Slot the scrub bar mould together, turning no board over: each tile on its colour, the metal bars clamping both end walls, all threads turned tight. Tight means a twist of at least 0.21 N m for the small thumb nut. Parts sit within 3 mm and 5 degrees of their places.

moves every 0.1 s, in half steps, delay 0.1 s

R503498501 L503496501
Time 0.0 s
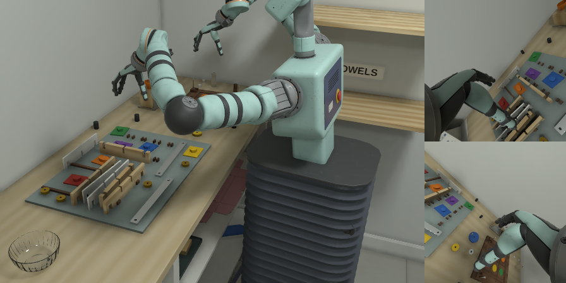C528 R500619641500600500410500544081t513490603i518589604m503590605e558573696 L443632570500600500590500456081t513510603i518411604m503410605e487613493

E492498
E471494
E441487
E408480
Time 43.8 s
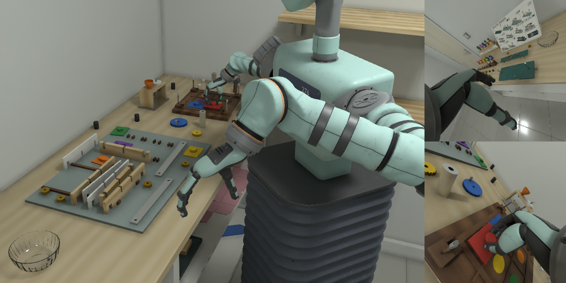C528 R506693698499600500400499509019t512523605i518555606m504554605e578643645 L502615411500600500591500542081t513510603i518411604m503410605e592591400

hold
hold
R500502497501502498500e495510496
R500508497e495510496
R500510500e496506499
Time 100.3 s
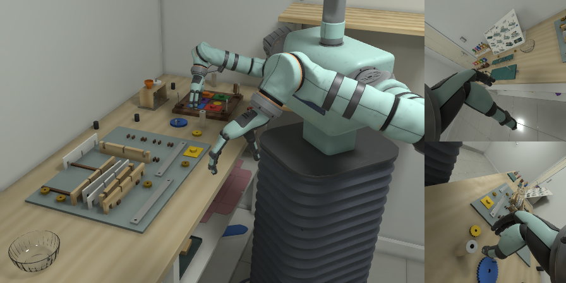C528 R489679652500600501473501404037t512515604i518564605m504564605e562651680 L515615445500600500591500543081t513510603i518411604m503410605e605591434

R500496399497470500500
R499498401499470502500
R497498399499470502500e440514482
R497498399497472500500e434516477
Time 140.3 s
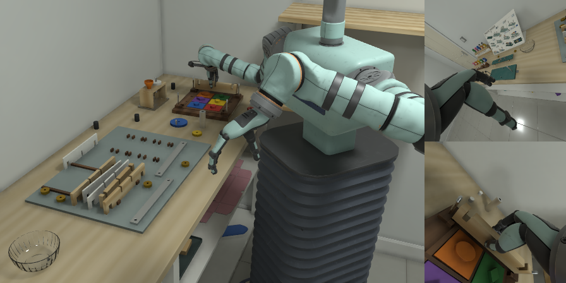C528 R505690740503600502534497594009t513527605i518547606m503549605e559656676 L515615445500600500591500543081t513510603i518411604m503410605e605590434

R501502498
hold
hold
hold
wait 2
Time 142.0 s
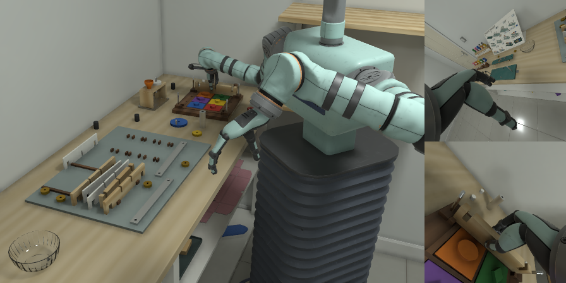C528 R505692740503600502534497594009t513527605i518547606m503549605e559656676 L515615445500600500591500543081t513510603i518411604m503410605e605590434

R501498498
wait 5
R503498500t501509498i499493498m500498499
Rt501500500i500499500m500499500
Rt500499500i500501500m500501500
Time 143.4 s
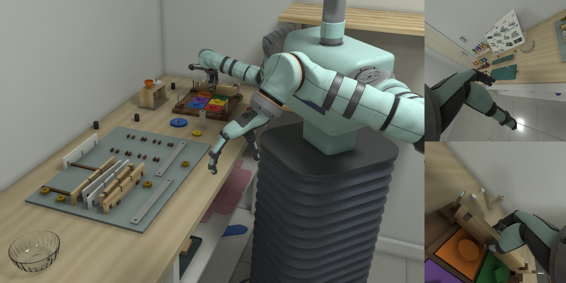C528 R505693740503600502534497594015t513523605i519550606m504552606e559656676 L515615445500600500591500543081t513510603i518411604m503410605e605590434

Rt500499499i499505499
Rm499502500
hold
hold
R501494498
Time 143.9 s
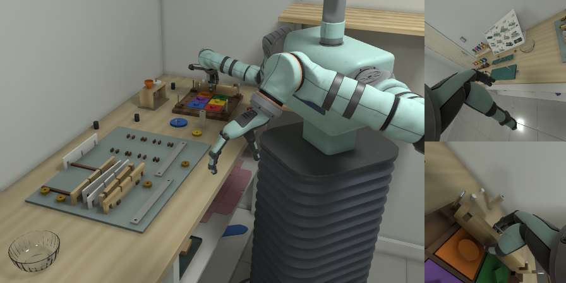C528 R505693740503600502534497594024t513521604i518557605m503557606e559656676 L515615445500600500591500543081t513510603i518411604m503410605e605590434

hold
R502494501
hold
hold
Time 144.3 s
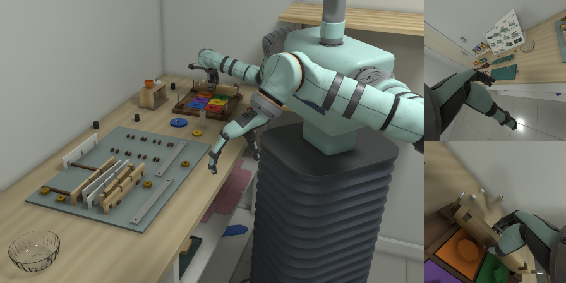C528 R505692740503600502534497594024t513521604i518557605m503558606e559656676 L515615445500600500591500543081t513510603i518411604m503410605e605590434

hold
R501486498
R501474498
R503462500
R503454500e499492507
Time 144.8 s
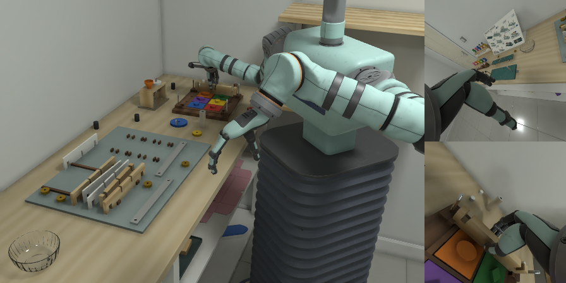C528 R505690740503600502533497594024t513521604i518557605m503558606e559656676 L515615445500600500591500543081t513510603i518411604m503410605e605590434

R501458498
R503466500
R502480501
hold
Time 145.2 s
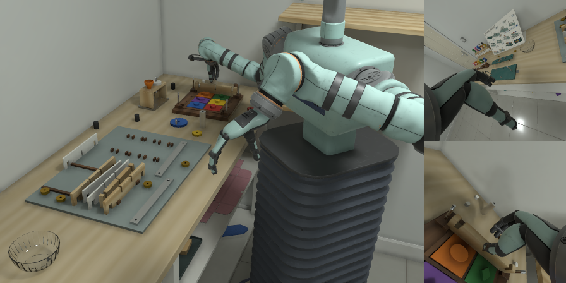C528 R505681740502600502533497594024t513521604i518557605m503558606e558655677 L515615445500600500591500543081t513510603i518411604m503410605e605591434

hold
hold
B502503500
B509510500
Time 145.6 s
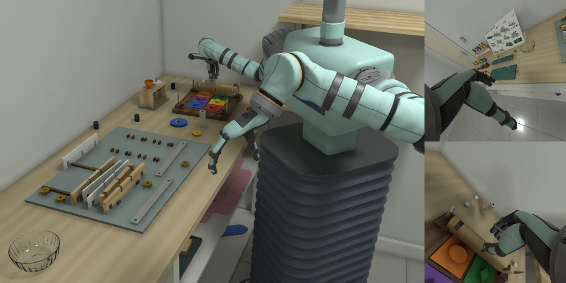C528 R505681740503600502534497594024t513521604i518557605m503558606e557655677 L515614445500600500591500543081t513510603i518411604m503410605e605591433

B519521500
B528531499
B535538499
B538542500
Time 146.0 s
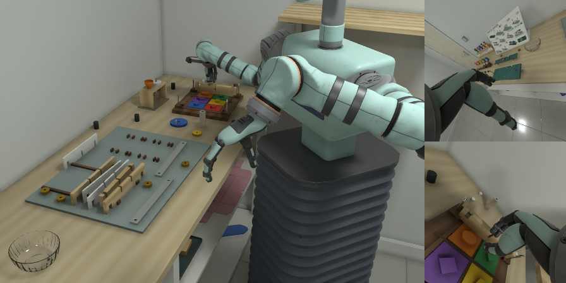C528 R502681727502600502534497594024t513521604i518557605m503558606e555655666 L511614433500600500591500542081t513510603i518411604m503410605e602591423

B538542500
R502500504 B535539499
B529532499
B521523500
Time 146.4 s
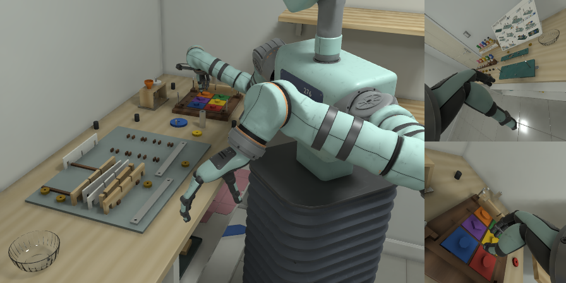C528 R493680700503600503534496594024t513521604i518557605m503558606e546655639 L502615405500600501591500542081t513510603i518411604m503410605e593590395

B511513500
hold
hold
hold
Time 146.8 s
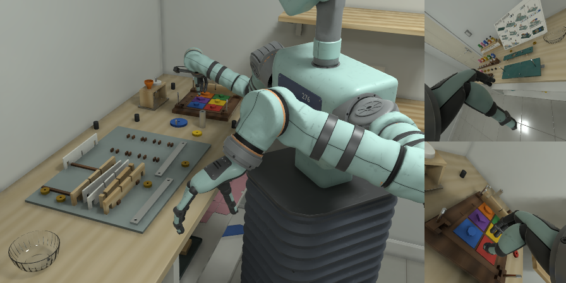C528 R493680697503600503534497594024t513521604i518557605m503558606e545655635 L502615402500600500591500542081t513510603i518411604m503410605e592590391

hold
hold
hold
hold
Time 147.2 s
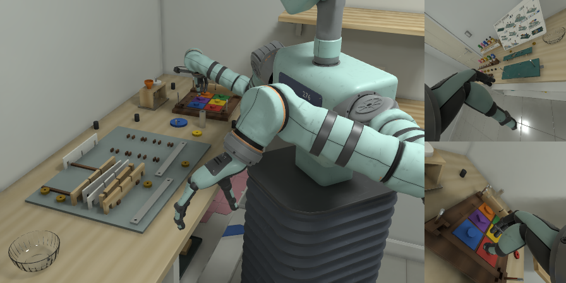C528 R492681697503600502534497594024t513521604i518557605m503558606e545655635 L501615402500600500591500542081t513510603i518411604m503410605e592591391

hold
hold
hold
R499488494500496500500
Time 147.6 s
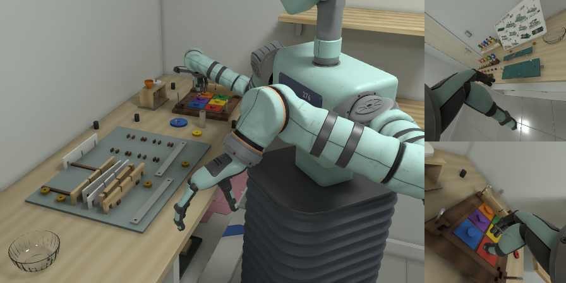C528 R492681697503600502534497594024t513521604i518557605m503558606e545655635 L502614403500600500591500542081t513510603i518411604m503410605e592591391

R497478487500492500500
R495480478500484500500
R491486470500474500500
R491490464500468500500
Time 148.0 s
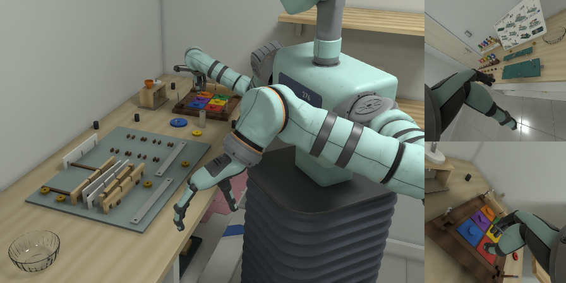C528 R491678694503600503525497597024t513521604i518557605m503558606e546655634 L501615402500600500591500542081t513510603i518411604m503410605e592591391

R489494460498464499500
R487496459498464499500
R487498459500464500500e536494501
R487498459500464500500e536490503
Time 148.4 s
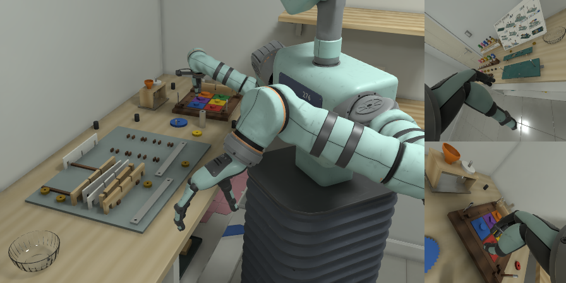C528 R488677684503600504494496600024t513521604i518557605m503558606e555656633 L502615402500600500591500542081t513510603i518411604m503410605e592590391

R487498459498464499500
R487498459497462500500
R487496459498462499500
R487496459500464500500
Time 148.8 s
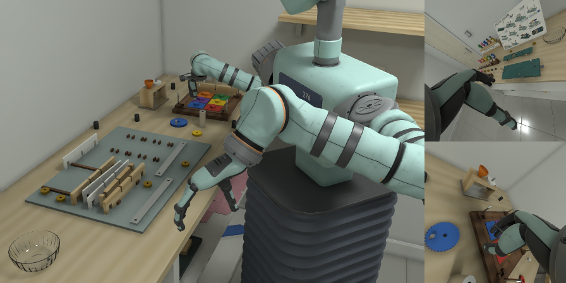C528 R485677674503600504466497594024t513521604i518557605m503558606e562654634 L502615402500600500591500542081t513510603i518411604m503410605e592591391

R486498457499464502500
R487498459498464499500
R487496459498464499500
R487496459498464499500
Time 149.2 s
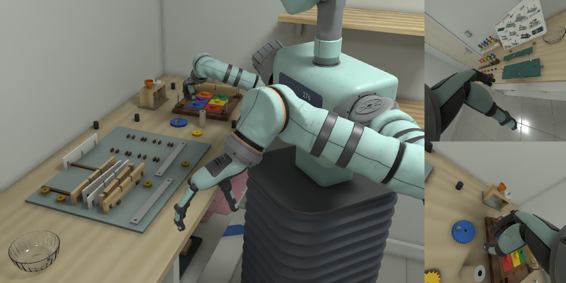C528 R481677665502600505441497581024t513521604i518557605m503558606e566652634 L502615402500600500591500542081t513510603i518411604m503410605e592591391

R487498459500464500500
R487498459499464502500
R487498459497464500500
R487496459498464499500
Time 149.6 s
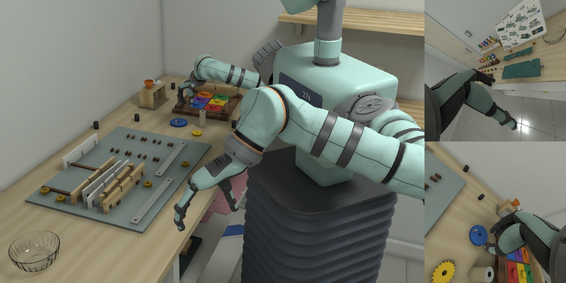C528 R478677656501600505421498562024t513521604i518557605m503558606e568651634 L502615402500600500591500542081t513510603i518411604m503410605e592591391

R487496459498464499500
R486496460500462500500
R486498460500462500500
R487498459498464499500
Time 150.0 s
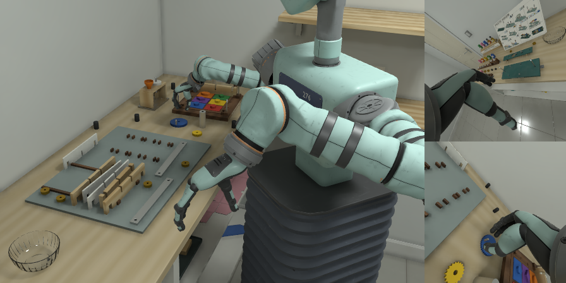C528 R475677648500600506408498540024t513521604i518557605m503558606e569649635 L502615402500600500591500542081t513510603i518411604m503410605e592591391

R487496459498464499500
R487496459498464499500
R487498459498464499500
R487498459499464502500
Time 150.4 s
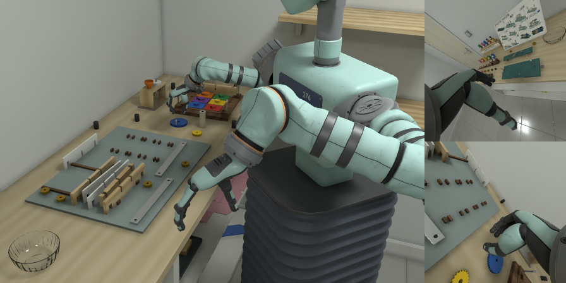C528 R471677637500600505400500509024t513521604i518557605m503558606e567646638 L502615402500600500591500542081t513510603i518411604m503410605e592591391

R487498459499464502500e486500504
R487496459498464499500e479498506
R487496459498464499500
R487498459498464499500
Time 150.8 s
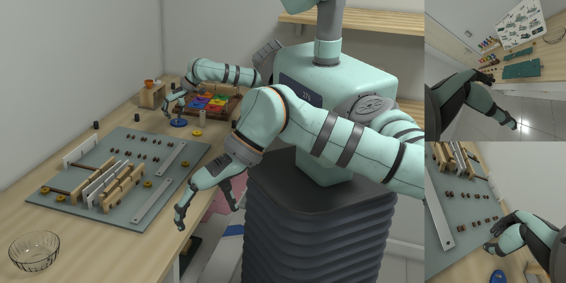C528 R468677628499600505402500481024t513521604i518557605m503558606e563645640 L502615402500600500591500542081t513510603i518411604m503410605e592590391

R486498460498464499500
R486496460500464500500
R487496459500464500500
R487496459498464499500
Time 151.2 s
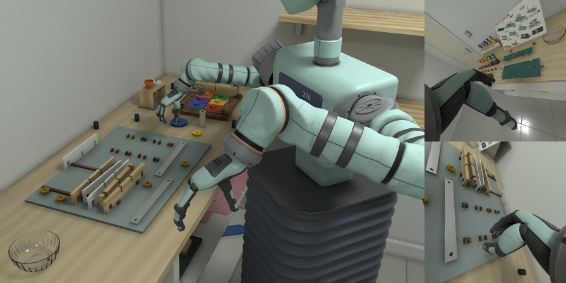C528 R465677618498600505411501455024t513521604i518557605m503558606e556643642 L502615402500600500591500542081t513510603i518411604m503410605e592590391

R487496459498464499500e463500504
R487496459500462500500e460502501
R487496459500462500500e459498503
R487498459498464499500e458496501
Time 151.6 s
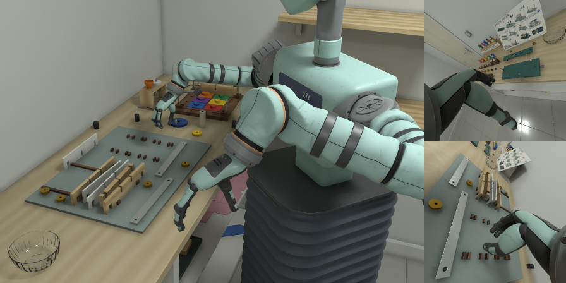C528 R462677609498600504427501431024t513521604i518557605m503558606e547643643 L501615402500600500591500542081t513510603i518411604m503410605e592591391

R487498459498464499500e456496500
R487496459500464500500e454496499
R487496459500464500500e451498496
R487496459498464499500e451498494
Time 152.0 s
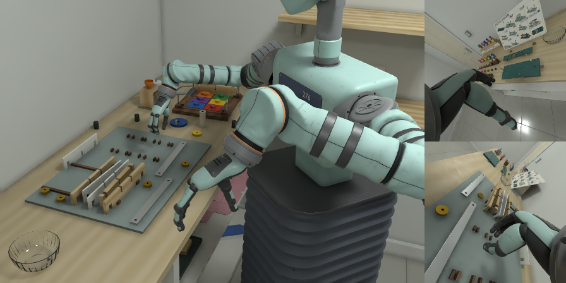C528 R458677600498600503449502414024t513521604i518557605m503558606e537642642 L501615402500600500591500542081t513510603i518411604m503410605e592591391

R489496460498464499500e449496492
R489496460500464500500e449496490
R487496459500464500500e447498485
R487496459500464500500
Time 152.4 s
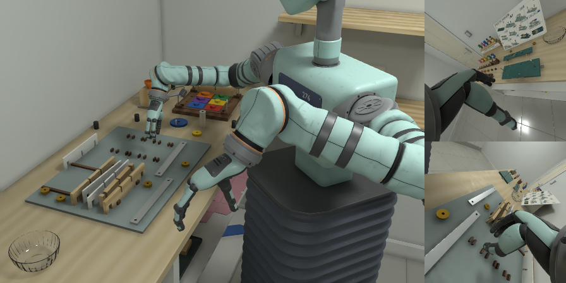C528 R455677590498600502475502403024t513521604i518557605m503558606e526641640 L501614402500600500591500542081t513510603i518411604m503410605e592590391

R487496459500464500500
R487496459498464499500
R487496459498464499500
R487496459500464500500
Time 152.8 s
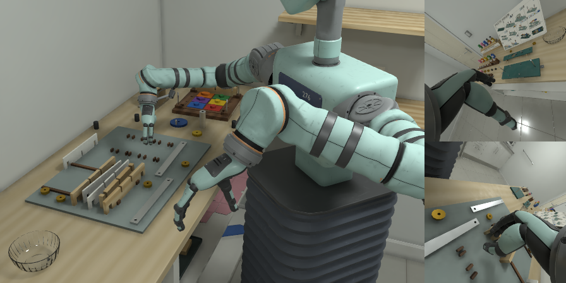C528 R452677581498600502504502400024t513521604i518557605m503558606e513640635 L501615402500600500591500542081t513510603i518411604m503410605e592590391

R487496459500464500500
R489496460500464500500 L503498500
R489498460500464500500
R487498459498466499500
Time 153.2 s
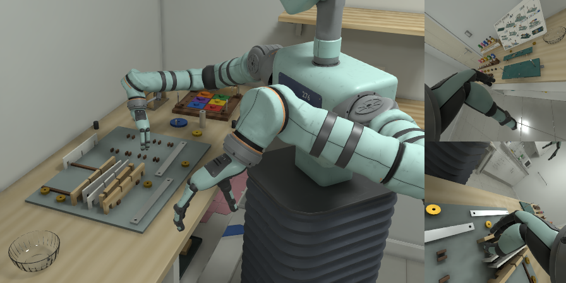C528 R449677572498600501531502405024t513521604i518557605m503558606e502640628 L501615402500600500591500542081t513510603i518411604m503410605e592590391

R487496459498464499500
R487496459500464500500
R487496459500464500500e453504446
R487496459500464500500
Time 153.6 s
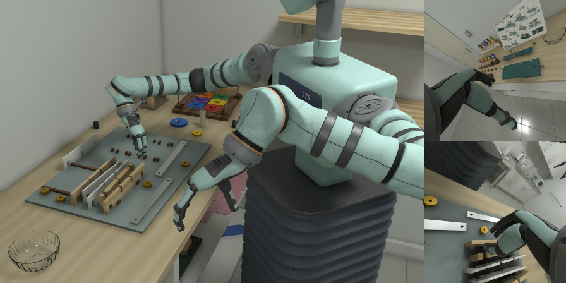C528 R446677564499600500553501416024t513521604i518557605m503558606e494640621 L501615402500600500591500542081t513510603i518411604m503410605e592590391

R489496457500464500500
R489496457500464500500
R487496459500464500500
R487498459500464500500
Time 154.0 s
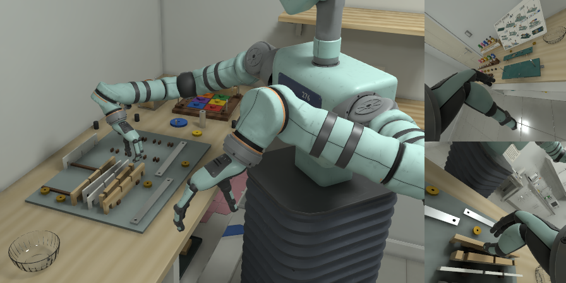C528 R442677553500600500577500437024t513521604i518557605m503558606e482638605 L501615402500600500591500542081t513510603i518411604m503410605e592590391

R489498460500466500500
R488502461500466500500
R488508464500468500500
R493516474500476500500
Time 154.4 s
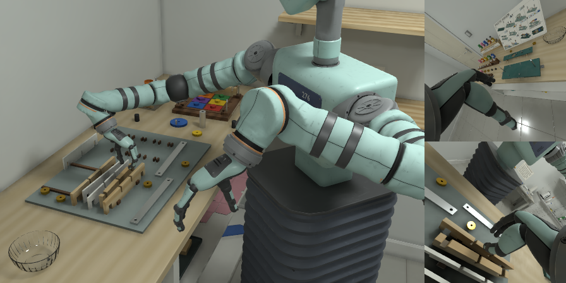C528 R439678545500600500590500457024t513521604i518557605m503558606e477636595 L501615402500600500591500542081t513510603i518411604m503410605e592590391

R499520486502486501500
R502514494500494503500
R501502498499498502500
hold
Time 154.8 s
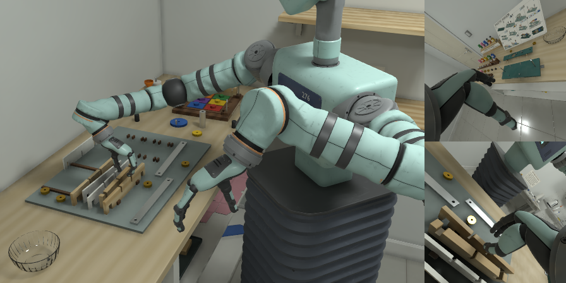C528 R438682542500600500594500465024t513521604i518557605m503558606e475637587 L502615402500600500591500542081t513510603i518411604m503410605e592590391

hold
hold
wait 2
R504512501t499502500i500498500m500498499
R506524499t500503500
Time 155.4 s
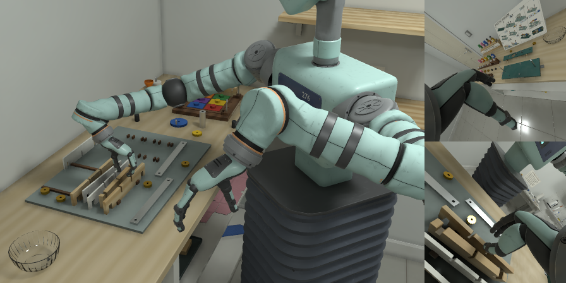C528 R438684542500600500594500465023t513521604i518557605m503557605e475637587 L502615402500600500591500542081t513510603i518411604m503410605e592590391

R506524499500502500500t500501500m500498500
R503518500t500503500i500498500m500499500
R502512501t500508498i500494498m500497499
R502510501t500500501i500501500m500500501
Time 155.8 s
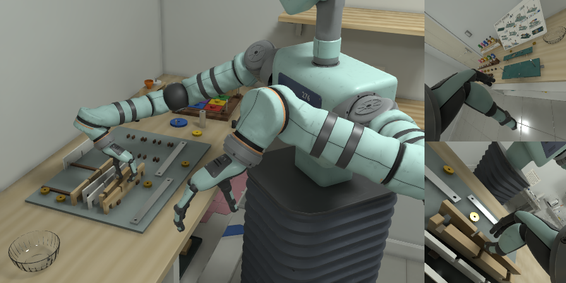C528 R439688542500600500594500465016t513525604i518554605m503555605e476640586 L501615402500600500591500542081t513510603i518411604m503410605e592590391

R502510501t500498501m500501501
R503510500i500503501
R503510503
R503508503
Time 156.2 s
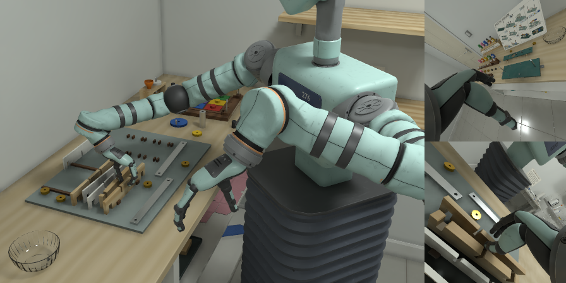C528 R439691541500600500594500465019t513524605i518555605m503556606e477641585 L502615402500600500591500542081t513510603i518411604m503410605e592590391

R502504501
hold
hold
R502496501t500504500i500498500m500496500
Rt500506500i500495500m500494500
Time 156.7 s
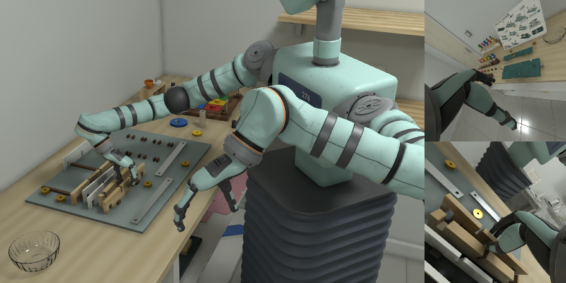C528 R439692542500600500594500465019t513524605i518555605m503556606e477642584 L501615402500600500591500542081t513510603i518411604m503410605e592590391

Rt500506500m500494500
Rt500506500i500495500m500494500
Rt500506500i500495500m500494500
Rt500501499i500495500m500499499
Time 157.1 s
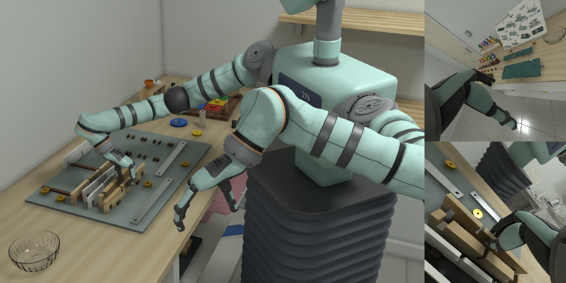C528 R438692542500600500594500465008t513529605i518550605m503550606e477642584 L501615402500600500591500542081t513510603i518411604m503410605e592590391

R502498501t500504499i500499500m500497499
Rt500509497i500497499m500496498
Rt501514496i500495498m500495498
Rt501516495i499492497m500494498
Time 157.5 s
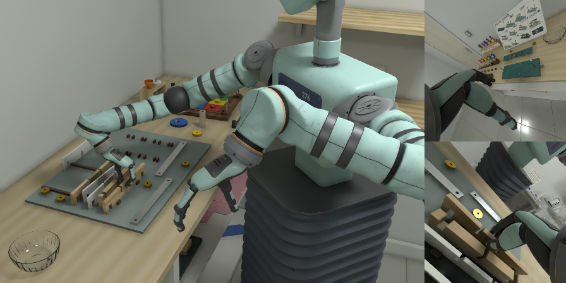C528 R438692542500600500594500465006t513529605i518548606m503548606e477642584 L502615402500600500591500542081t513510603i518411604m503410605e592590391

Rm501494497
hold
hold
hold
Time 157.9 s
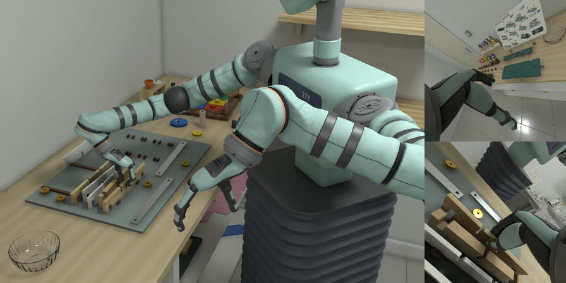C528 R438692542500600500594500465005t513530605i517548606m504548606e477642584 L502615402500600500591500542081t513510603i518411604m503410605e592590391

R502480501
R503460503
R502436507500502500500
R500422513500506500500
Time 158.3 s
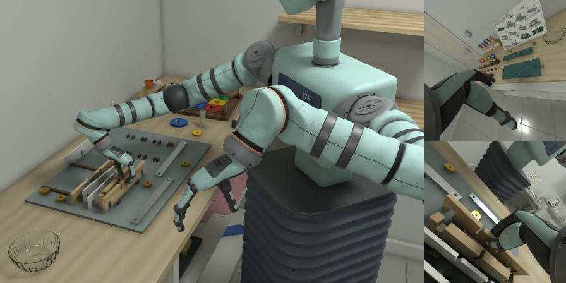C528 R438688542500600500594500465005t513531605i517548606m504548606e476640586 L501615402500600500591500542081t513510603i518411604m503410605e592590391

R499432533498518499500e499472543
R498450553498530499500
R497470564498536499500
R495484566500536500500
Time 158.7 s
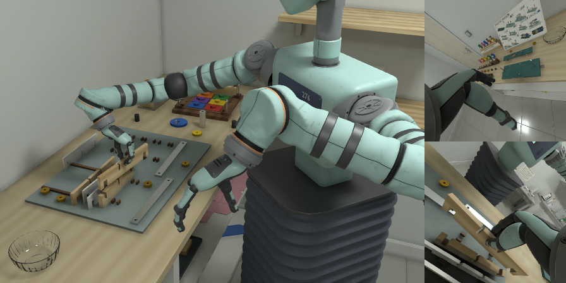C528 R438674550500600500586500449005t513531605i517548606m504548606e477633600 L502615402500600500591500542081t513510603i518411604m503410605e592590391

R497492564500536500500
R498496563500536500500
R497498564501536498500
R497496564501536498500
